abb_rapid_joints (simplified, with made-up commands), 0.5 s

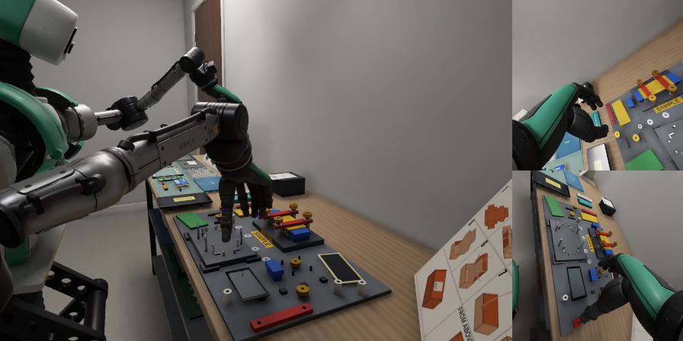R joints 60 85 -44 131 95 -62 -3, 402 -213 175, 1 0 -100, 67 74 0, 96, tips 15 -12 123, 21 106 124, 4 106 125, -13 107 122, -28 104 102. L joints 98 49 -61 108 66 -99 55, 526 181 307, 0 1 -100, -100 -8 0, 38, tips 15 -19 124, 24 -71 126, 6 -73 125, -10 -40 66, -21 -39 60. Torso joints 249. Base. Camera 212 -714 400, 40 89 -23, 91 -41 1
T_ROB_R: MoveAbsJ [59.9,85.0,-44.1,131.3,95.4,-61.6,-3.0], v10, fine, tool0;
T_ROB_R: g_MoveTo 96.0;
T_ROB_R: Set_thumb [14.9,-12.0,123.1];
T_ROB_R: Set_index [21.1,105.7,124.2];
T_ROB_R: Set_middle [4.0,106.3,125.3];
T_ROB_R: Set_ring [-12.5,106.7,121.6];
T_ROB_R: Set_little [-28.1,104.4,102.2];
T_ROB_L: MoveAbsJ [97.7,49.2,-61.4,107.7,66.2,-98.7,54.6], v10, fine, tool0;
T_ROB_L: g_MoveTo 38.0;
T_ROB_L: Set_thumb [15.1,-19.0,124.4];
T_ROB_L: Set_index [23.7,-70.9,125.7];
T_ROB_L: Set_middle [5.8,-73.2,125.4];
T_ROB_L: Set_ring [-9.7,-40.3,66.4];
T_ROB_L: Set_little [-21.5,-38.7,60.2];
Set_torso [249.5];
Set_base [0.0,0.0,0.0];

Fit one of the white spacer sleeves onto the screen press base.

T_ROB_R: MoveAbsJ [56.9,84.9,-46.4,130.5,94.2,-57.7,-7.2], v50, fine, tool0;
T_ROB_R: Set_ring [-12.6,106.7,121.6];
T_ROB_L: MoveAbsJ [85.0,51.4,-67.4,115.8,54.2,-90.8,65.7], v300, fine, tool0;
T_ROB_L: g_MoveTo 22.2;
T_ROB_L: Set_thumb [15.1,-31.6,123.4];
T_ROB_L: Set_index [22.7,-63.4,124.7];
T_ROB_L: Set_middle [6.0,-64.9,124.4];
T_ROB_L: Set_ring [-9.7,-40.3,64.4];
T_ROB_L: Set_little [-21.5,-38.7,58.2];
Set_torso [251.3];
Set_base [-0.1,0.1,0.0];
